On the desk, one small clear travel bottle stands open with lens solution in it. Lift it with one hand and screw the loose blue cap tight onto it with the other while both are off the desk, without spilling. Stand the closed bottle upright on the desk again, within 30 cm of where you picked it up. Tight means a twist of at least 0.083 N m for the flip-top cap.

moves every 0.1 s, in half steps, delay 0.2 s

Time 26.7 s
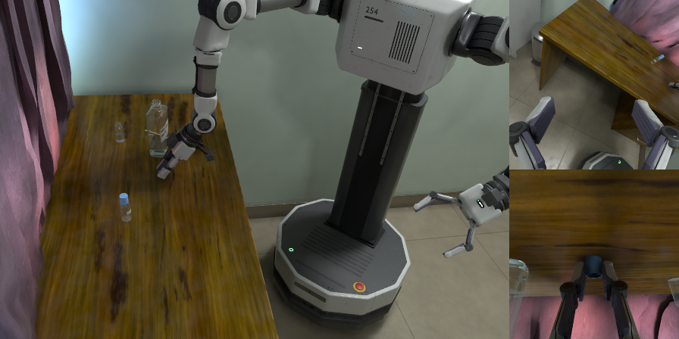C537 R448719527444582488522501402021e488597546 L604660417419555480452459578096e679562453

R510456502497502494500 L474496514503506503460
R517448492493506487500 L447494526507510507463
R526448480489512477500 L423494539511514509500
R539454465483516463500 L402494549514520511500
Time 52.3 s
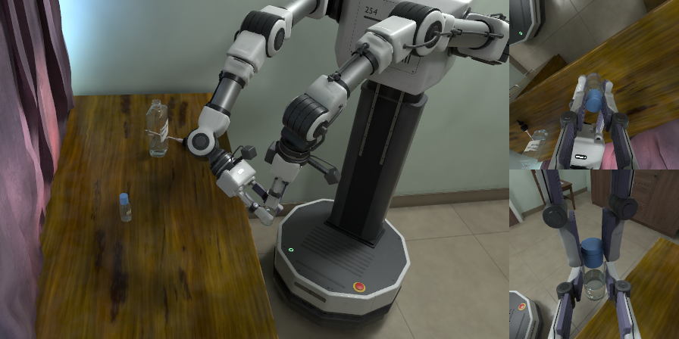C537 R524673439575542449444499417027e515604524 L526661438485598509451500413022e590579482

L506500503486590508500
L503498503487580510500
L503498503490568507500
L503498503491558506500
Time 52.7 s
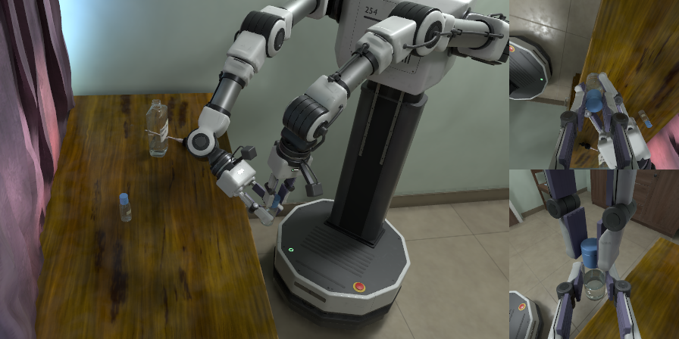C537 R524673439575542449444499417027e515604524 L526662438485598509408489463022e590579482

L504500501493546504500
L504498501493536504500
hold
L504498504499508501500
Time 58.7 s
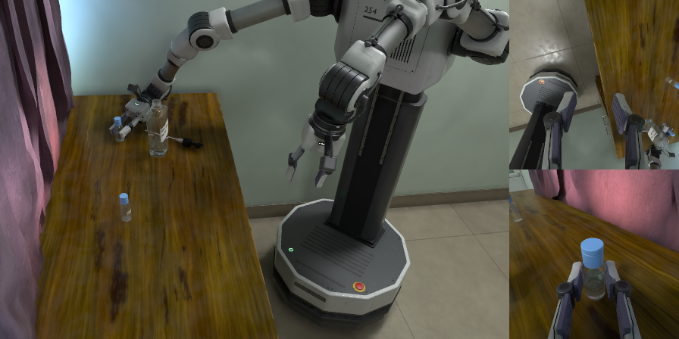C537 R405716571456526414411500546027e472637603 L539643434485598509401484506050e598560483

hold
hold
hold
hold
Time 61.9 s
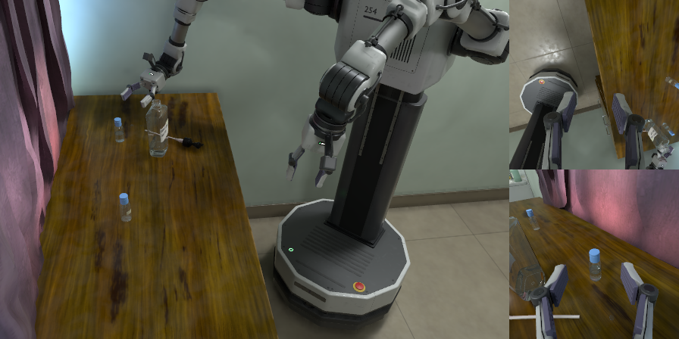C537 R415696590456526414411500546069e470609632 L539643435485598509401484506050e598560483

hold
hold
hold
hold
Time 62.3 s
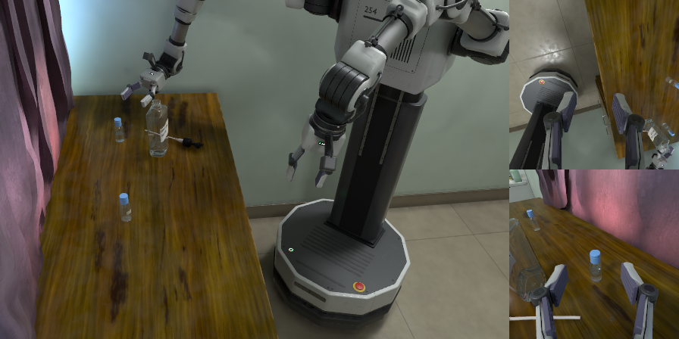C537 R415695589456526414411500546069e470608633 L539643435485598509401484506050e598560483

hold
hold
hold
hold
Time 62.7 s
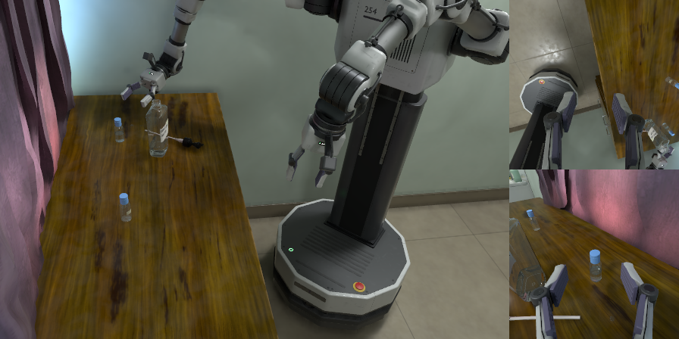C537 R415695590456526414411500546069e470608633 L539643435485598509401484506050e598560483

hold
hold
hold
hold
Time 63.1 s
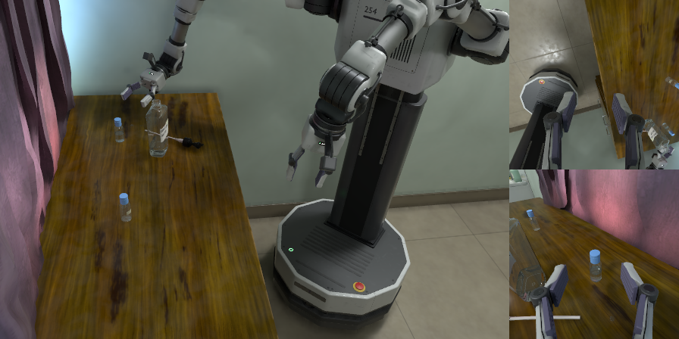C537 R415695590456526414411500546069e470608633 L539643435485598509401484506050e598560483

hold
hold
hold
hold
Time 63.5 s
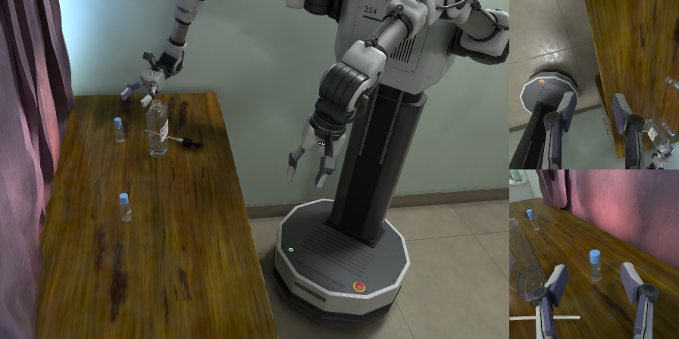C537 R415695590456526414411500546069e470608633 L539643435485598509401484506050e598560483

done
